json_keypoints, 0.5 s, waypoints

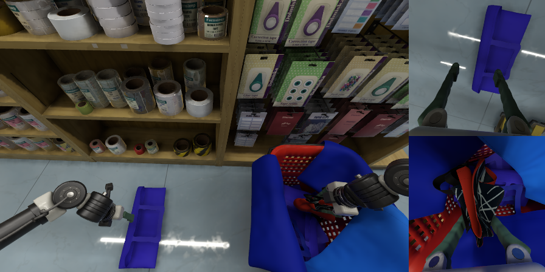R 502 -436 301, 8 3 -100, -99 6 -8, 8. L 442 382 196, 3 13 -99, 6 -99 -13, 90. Camera 322 3 998, 59 2 -81, 4 -100 0
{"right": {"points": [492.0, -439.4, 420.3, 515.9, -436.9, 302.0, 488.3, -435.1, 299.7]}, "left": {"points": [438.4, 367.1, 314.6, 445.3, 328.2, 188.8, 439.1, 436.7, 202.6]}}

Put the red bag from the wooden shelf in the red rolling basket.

{"right": {"points": [491.5, -439.9, 396.3, 514.3, -436.8, 277.9, 489.9, -435.2, 275.8]}, "left": {"points": [437.3, 366.9, 290.6, 445.1, 328.2, 164.7, 439.3, 436.8, 178.7]}}
